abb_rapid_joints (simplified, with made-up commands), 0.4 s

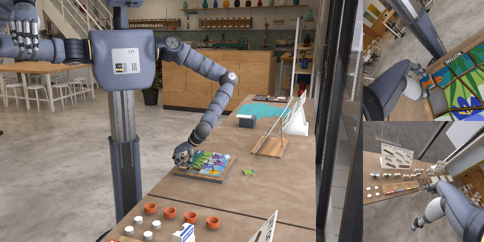R joints 109 69 -67 108 -94 98 -142, 479 -340 638, 0 0 -100, 100 0 0, 96, tips 15 -12 123, 21 106 124, 4 106 125, -13 107 122, -28 104 102. L joints 34 58 -88 101 -88 54 77, 238 229 50, 0 0 -100, 69 73 0, 34, tips 15 -21 124, 24 -70 125, 7 -70 125, -11 -42 57, -22 -41 52. Torso joints 915. Camera 1532 -256 696, -90 33 -29, 35 94 -1
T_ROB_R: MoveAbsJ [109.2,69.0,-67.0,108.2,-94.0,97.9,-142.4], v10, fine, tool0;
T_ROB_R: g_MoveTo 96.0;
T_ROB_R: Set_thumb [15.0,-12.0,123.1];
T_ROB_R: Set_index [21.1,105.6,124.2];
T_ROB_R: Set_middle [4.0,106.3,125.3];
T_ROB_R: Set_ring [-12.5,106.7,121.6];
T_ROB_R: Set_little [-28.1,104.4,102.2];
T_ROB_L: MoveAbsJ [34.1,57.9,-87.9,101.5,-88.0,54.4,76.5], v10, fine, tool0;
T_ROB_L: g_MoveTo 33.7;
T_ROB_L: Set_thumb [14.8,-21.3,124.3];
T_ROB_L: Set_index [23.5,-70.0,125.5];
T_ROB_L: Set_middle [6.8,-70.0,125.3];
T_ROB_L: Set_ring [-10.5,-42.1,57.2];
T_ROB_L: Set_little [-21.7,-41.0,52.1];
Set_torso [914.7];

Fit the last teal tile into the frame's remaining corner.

T_ROB_L: MoveAbsJ [34.1,57.4,-87.9,100.9,-87.9,54.4,76.4], v10, fine, tool0;
T_ROB_L: g_MoveTo 19.2;
T_ROB_L: Set_thumb [15.9,-28.6,123.3];
T_ROB_L: Set_index [23.7,-66.2,125.2];
T_ROB_L: Set_middle [6.7,-66.3,124.2];
T_ROB_L: Set_ring [-10.7,-42.3,56.8];
T_ROB_L: Set_little [-21.1,-40.5,52.4];
